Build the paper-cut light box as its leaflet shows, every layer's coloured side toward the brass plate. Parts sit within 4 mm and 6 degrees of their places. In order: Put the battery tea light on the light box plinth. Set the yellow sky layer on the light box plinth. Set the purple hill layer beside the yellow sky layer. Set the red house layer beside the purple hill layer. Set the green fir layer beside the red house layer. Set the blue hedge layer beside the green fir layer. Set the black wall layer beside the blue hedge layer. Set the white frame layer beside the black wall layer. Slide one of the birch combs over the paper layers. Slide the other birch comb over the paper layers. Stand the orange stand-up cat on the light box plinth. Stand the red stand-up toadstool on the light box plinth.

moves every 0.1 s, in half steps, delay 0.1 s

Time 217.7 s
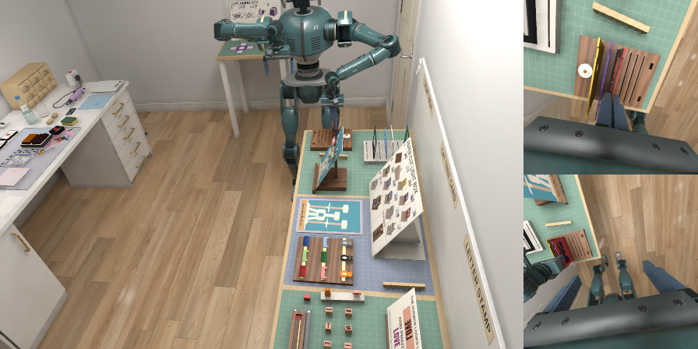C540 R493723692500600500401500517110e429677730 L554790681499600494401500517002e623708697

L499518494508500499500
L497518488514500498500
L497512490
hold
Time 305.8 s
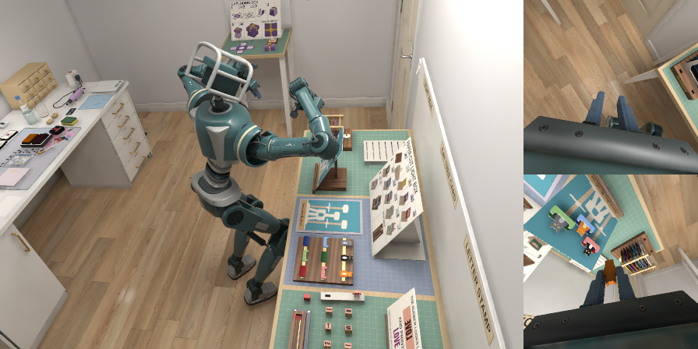C540 R530742619534589530418512556021e527714529 L458770731532592524561500421024e371730735

B510514541
B508511531
B506507522
B503503512
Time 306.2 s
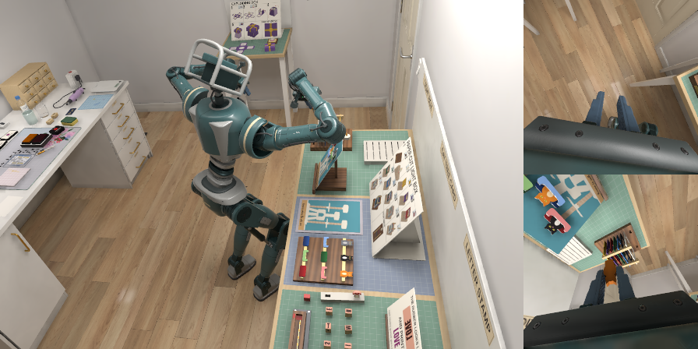C540 R528742638530589534412512547021e537714551 L443771741529592527570500428024e355730735

hold
R500500498
hold
hold
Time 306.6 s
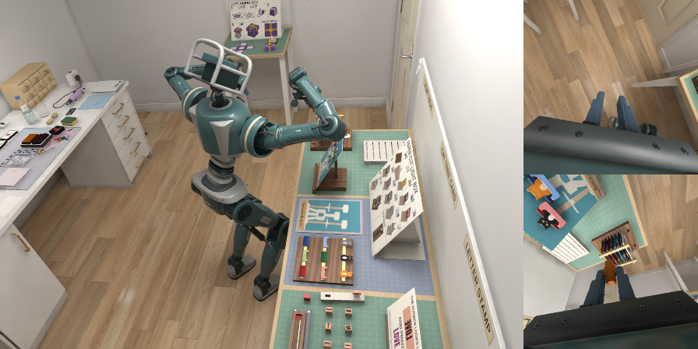C540 R528742640530589534412512546021e538714554 L442770742528592528571500429024e353730735

hold
hold
R500516518500510498500
R500534536500522498500
R501548548500530496500
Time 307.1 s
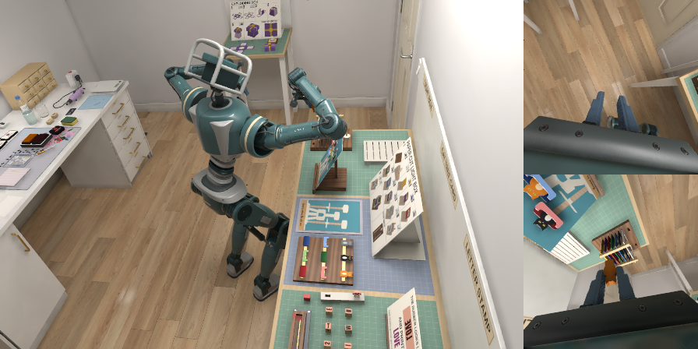C540 R528745642532589533414512550021e538713556 L442770742528592528571500429024e353730735

R500554554501532494500
R500556556500534496500
R500556556500536496500
R500556556500536496500e499480600
